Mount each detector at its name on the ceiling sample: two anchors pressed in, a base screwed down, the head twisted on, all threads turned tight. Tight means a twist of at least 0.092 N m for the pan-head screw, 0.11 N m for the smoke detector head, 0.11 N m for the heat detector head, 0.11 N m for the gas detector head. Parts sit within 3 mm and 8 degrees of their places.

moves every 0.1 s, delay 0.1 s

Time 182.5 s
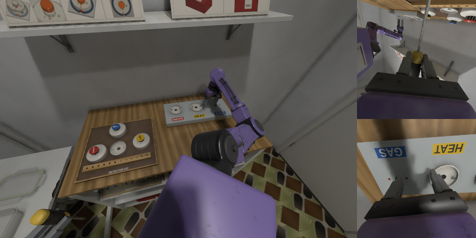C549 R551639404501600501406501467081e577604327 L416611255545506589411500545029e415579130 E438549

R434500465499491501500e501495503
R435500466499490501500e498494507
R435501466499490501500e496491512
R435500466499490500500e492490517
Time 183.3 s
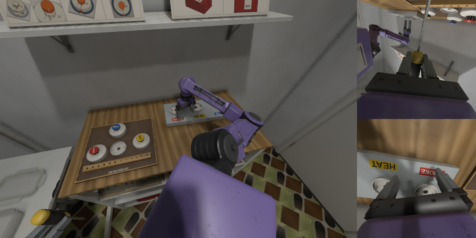C549 R508639382501600501415501447094e575599334 L416611255545506589411500545029e415579131 E438549

R435500466499491501500e472474536
R434499467499490501500e465467539
R435499467500490501500
R435499467500490501500
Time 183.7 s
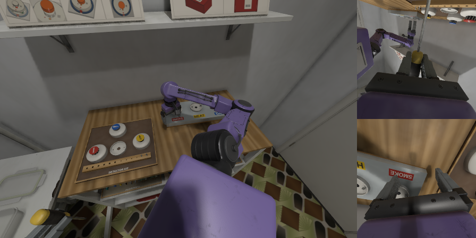C549 R487639370501600500421501439094e566591345 L416611255545506589411500545029e415579131 E438549

R436499467500491501500
R436499467500491501500
R436499467500491501500
R435500467500490501500e422446509
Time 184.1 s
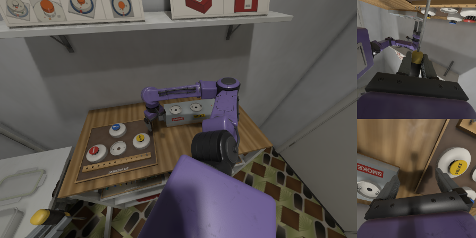C549 R465639359501600500428501430094e548570357 L416611255545506589411500545029e415579130 E438549

R434500466500490501500
R434500466499490501500
R434499466499490501500
R434499466499490502500e428488484
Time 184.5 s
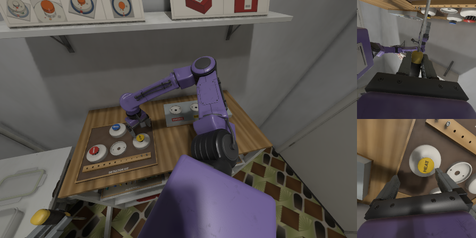C549 R444639348501600501436501423094e521554359 L416611255545506589411500545029e415579131 E438549

R434500466500490502500e433496481
R439501468500491502500e440502480
R447502472500492501500e448505480
R462506480
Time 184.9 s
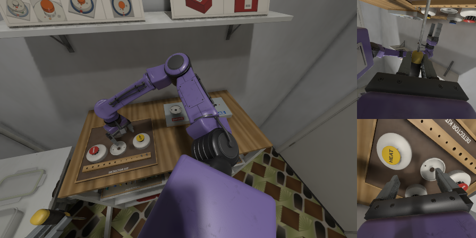C549 R423639337501600500445501416094e499550353 L416611255545506589411500545029e415579131 E438549

R477509487500496501500
R489508494
hold
hold
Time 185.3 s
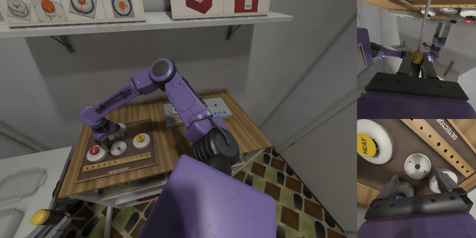C549 R414642332501600500450500413094e488553348 L416611255545506589411500545029e415579131 E438549

hold
hold
R501503498
R502507497
R502516497
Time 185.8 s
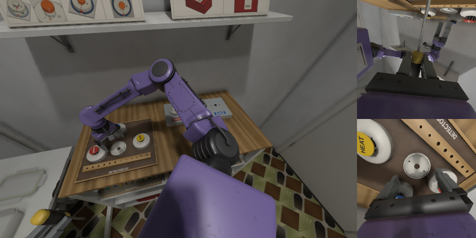C549 R413642331500600500450500413094e488553348 L416611255545506589411500545029e415579131 E438549

R501523498
R500528499
R500528499e494515500
R500525500
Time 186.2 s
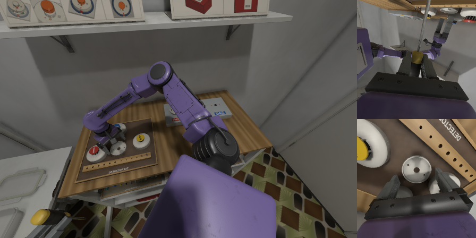C549 R413648331500600500450500413094e486555348 L416611255545506589411500545029e415579131 E438549

R501519500
R500513500
R500507500
R500504500
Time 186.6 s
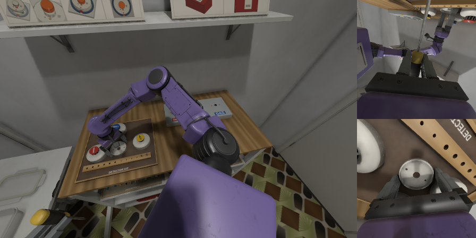C549 R414655330500600500450500413094e485559348 L416611255545506589411500545029e415579131 E438549

hold
hold
R500500500500500500460
R500500500500500500460
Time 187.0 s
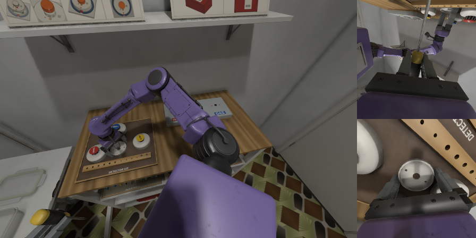C549 R413657331500600500450500413094e484560348 L416611255545506589411500545029e415579131 E438549

R500499500500500500460
R501499500500500500490
R501497500500500500490
R501483500500500500490
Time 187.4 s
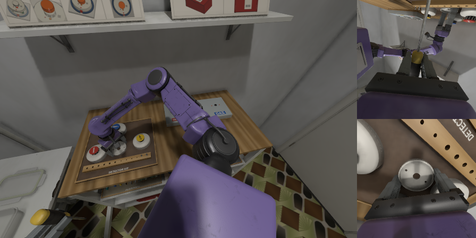C549 R414656331500600500450500413086e484560348 L416611255545506589411500545029e415579131 E438549

R501466501
R508452504e520477506
R519450510e531477511
R536462518e544484517
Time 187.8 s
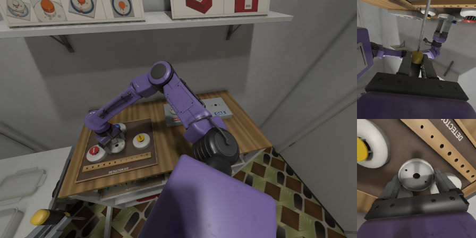C549 R415646331500600500450500413086e487555348 L416611255545506589411500545029e415579131 E438549

R549477527500501500500e554491520
R558491532e562500521
R562497534500501499500e566507519
R563500533500501499500
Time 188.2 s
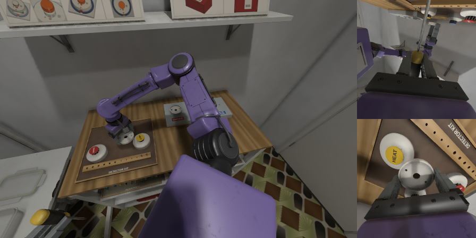C549 R430637340499600500450500414086e504551355 L416611255545506589411500545029e415579131 E438549

R563501532
R562501532500501499500
R562501533
R562501533
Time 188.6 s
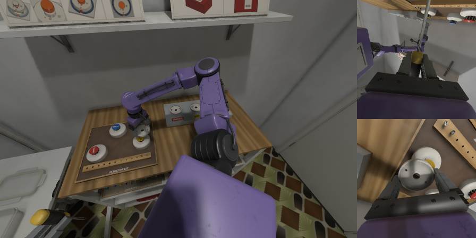C549 R451637351499600500449500414086e528556359 L416611255545506589411500545029e415579131 E438549

R562501532500501499500
R562501532e565569477
R562502532e557569469
R563501533
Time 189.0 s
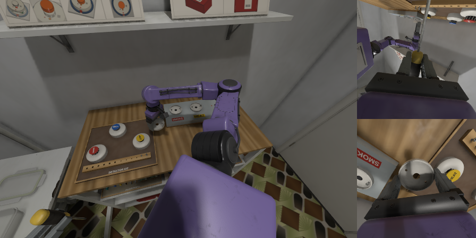C549 R470637362498600500448499414086e552575356 L416611255545506589411500545029e415579130 E438549

R563501534
R563501534500501498500
R564501534500502498500
R564501534e523526467
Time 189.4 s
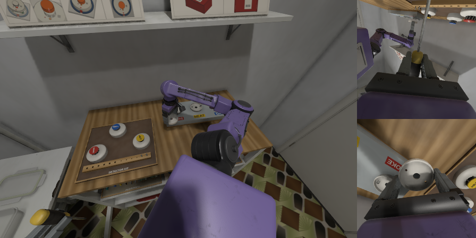C549 R491637373499600500448499415086e567593344 L416611255545506589411500545029e415579131 E438549

R564501533
R564501533
R563501533501501499500e511515478
R563500534e507513482
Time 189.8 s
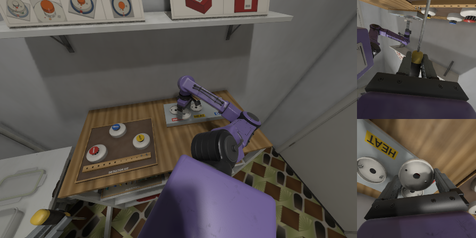C549 R511638385499600500447499415086e574601334 L416611255545506589411500545029e415579131 E438549

R563501534e504512486
R564500533500501499500e502507491
R564501533e504499496
R564500533
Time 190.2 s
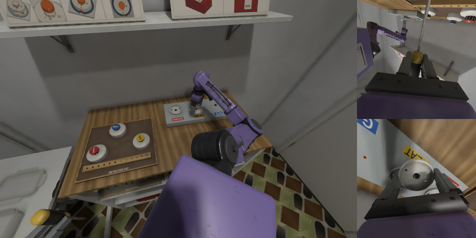C549 R532638396499600500446499416086e576605328 L416611255545506589411500545029e415579131 E438549

R563500533
R563500533501501499500
R561501533e491500511
R557504530e489500514
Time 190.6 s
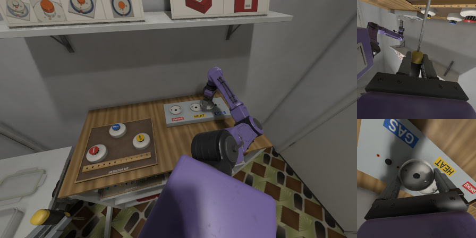C549 R552638407499600500445499416086e576604329 L416611255545506589411500545029e415579131 E438549

R549506526e488500514
R534511518
R520513510
R509511504
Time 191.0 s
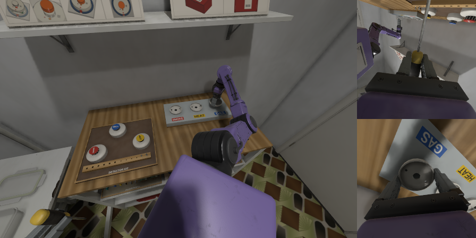C549 R567640415499600500445499417086e572603333 L416611255545506589411500545029e415579130 E438549

hold
R502502500500501500500
hold
hold
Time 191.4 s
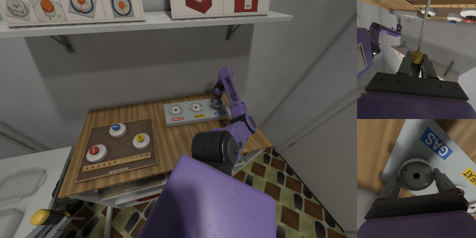C549 R568643416500600500445500417086e572604334 L416611255545506589411500545029e415579131 E438549

hold
R499504500500499500500
R499509500500498500500
R499513500
R500512500
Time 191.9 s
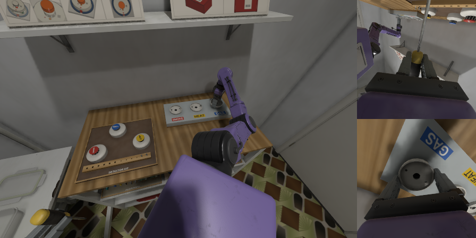C549 R568644416500600500445500416086e572604334 L416611255545506589411500545029e415579131 E438549

R500509500
R500507499
hold
hold
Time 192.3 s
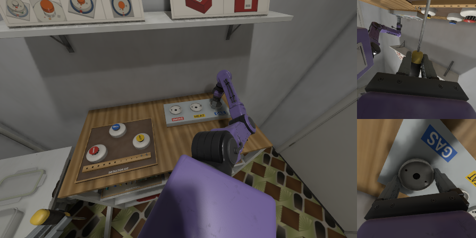C549 R568647416500600500446500416086e572605333 L416611255545506589411500545029e415579130 E438549

hold
hold
R500501500500500500510
hold
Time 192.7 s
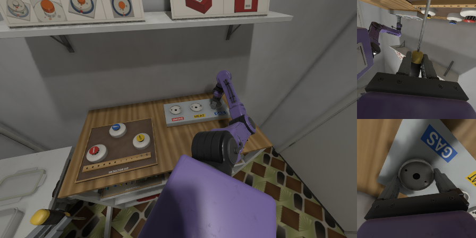C549 R568648416500600500446500416088e572605333 L416611255545506589411500545029e415579131 E438549

hold
R500500500
R500496500e498502501
R500490500
R496481497500501500500
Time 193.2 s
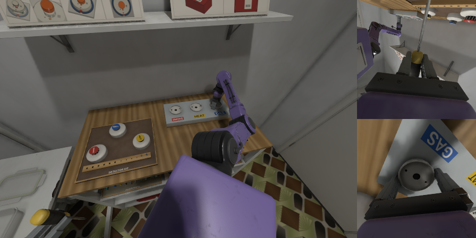C549 R568648416500600500446500416094e572605333 L416611255545506589411500545029e415579131 E438549

R489474492500502500500
R477474482500504500500
R463481471500507500500e514500483
R453490462500509500460e515502479
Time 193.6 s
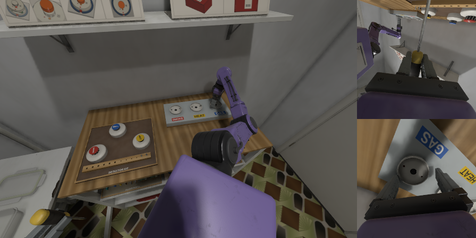C549 R565640414500600500444500417094e573604332 L416611255545506589411500545029e415579130 E438549

R447497458499510500460e514502479
R445500456499510500460e514498481
R444501456499510501460e512495486
R444501456499509501466e511492490
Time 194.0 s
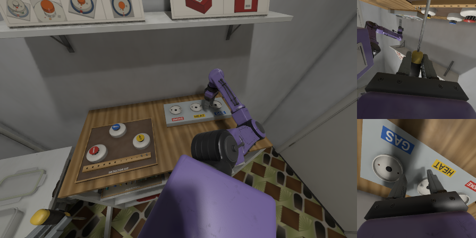C549 R549638401501600501436501424054e578605325 L416611255545506589411500545029e415579131 E438549

R444501456499509501500e509490495
R444500456499509501500e506489500
R444500456499510501500e504488504
R444500456499510501500e501487509
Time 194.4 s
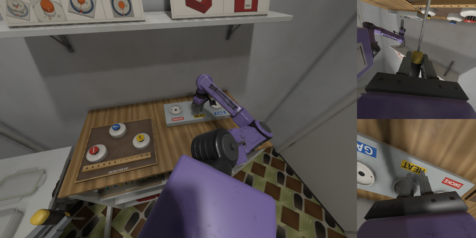C549 R531638386501600501428501431020e582602322 L416611255545506589411500545029e415579131 E438549

R444501456499510501500e498486514
R445501456499510501500e494485519
R445500455499510501500e490483524
R445500455499510501500e486482529
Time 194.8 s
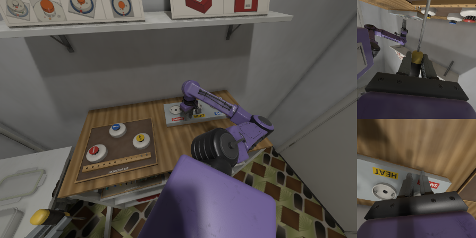C549 R512638372500600501420501440020e581597326 L416611255545506589411500545029e415579131 E438549

R445500455499510501500e480480534
R446500455499510500500e474478539
R446500454500510500500
R446500454500510501500
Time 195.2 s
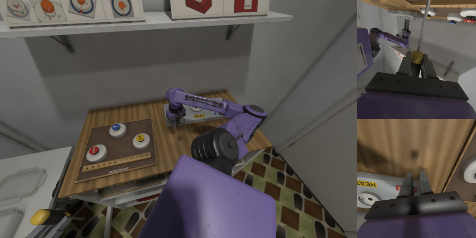C549 R494638357500600500414501449020e575591337 L416611255545506589411500545029e415579131 E438549

R446500453500510501500
R447500453499510501500
R447500453499509501500
R448501453499509501500
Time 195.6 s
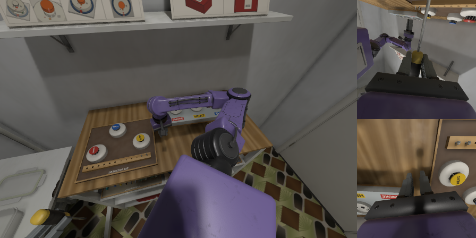C549 R477638341501600501409501459020e559579352 L416611255545506589411500545029e415579131 E438549

R447501453500510501500
R451503455499510501500
R455507459499509501500
R466511469499507501500
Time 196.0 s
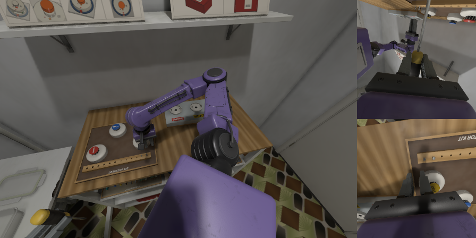C549 R460639326501600501405501470020e533563360 L416611255545506589411500545029e415579131 E438549

R478516481
R490515491
R497510497500501501500
R499504500
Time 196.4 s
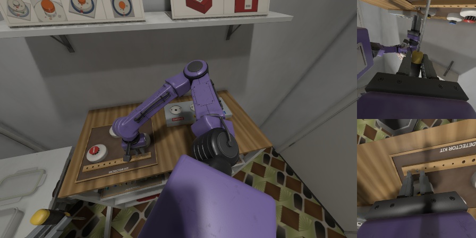C549 R451643318501600500403501476020e517558360 L416611255545506589411500545029e415579131 E438549

hold
hold
R500507501e500505501
R500513501e499509502
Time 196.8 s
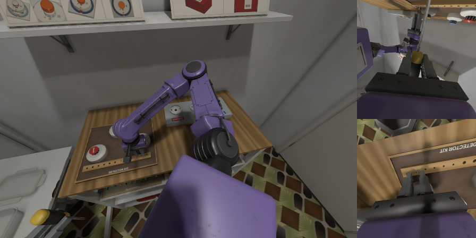C549 R451644317500600500403500476020e517559359 L416611255545506589411500545029e415579131 E438549

R501516501e497508501
R500514500e497506501
R500509500
R500506500
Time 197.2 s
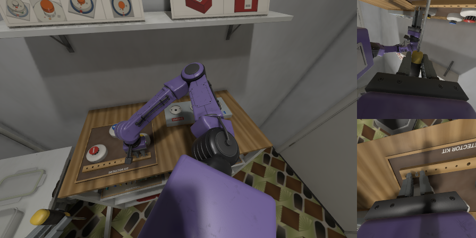C549 R451648318500600500403500476020e516561360 L416611255545506589411500545029e415579130 E438549

hold
hold
hold
R500500500500500500480
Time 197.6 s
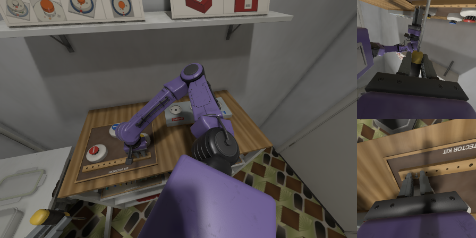C549 R451650318500600500403500476020e515561360 L416611255545506589411500545029e415579131 E438549

hold
hold
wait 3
R500482499
R502464501
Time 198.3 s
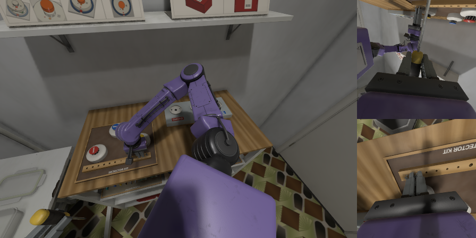C549 R451650318500600500403500476008e515561360 L416611255545506589411500545029e415579131 E438549

R510449508
R521449518
R535462531500501500500
R545477540
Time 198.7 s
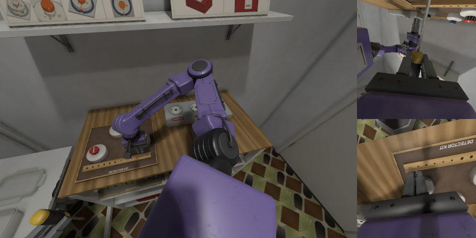C549 R454636320500600500403500476008e524558360 L416611255545506589411500545029e415579131 E438549

R551491546
R553497547
R554500547e569559469
R554501547
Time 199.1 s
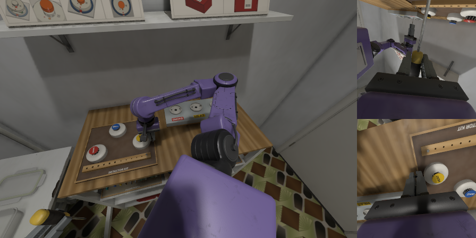C549 R468630334499600500403499477008e550572356 L416611255545506589411500545029e415579130 E438549

R555501547501501498500
R556501548
R556501548
R556501548500501499500e529528461
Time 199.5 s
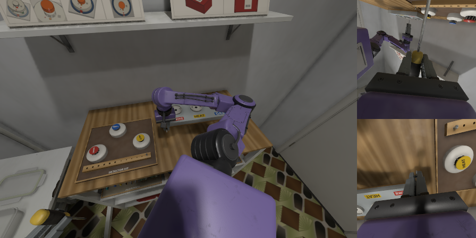C549 R486630350499600500403499477008e569588344 L416611255545506589411500545029e415579131 E438549

R556501548e522524465
R556500548e516521470
R556500547e512516475
R557501547501501499500
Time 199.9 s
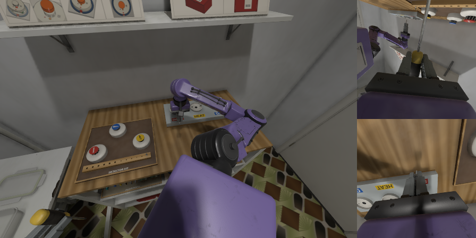C549 R504630366499600499402499478008e578597332 L416611255545506589411500545029e415579131 E438549

R557501547e508503486
R557501547e506500491
R557500547500501499500e504496497
R556500546e502496500
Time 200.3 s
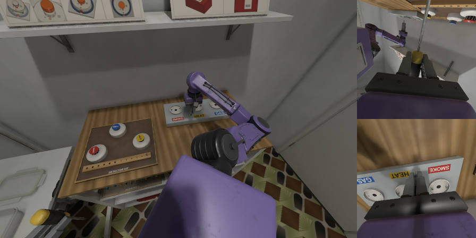C549 R522631381499600500402499479008e581600326 L416611255545506589411500545029e415579131 E438549

R556500546e498498504
R556500547501501499500e494501508
R557501547e490503512
R556501546e487503516
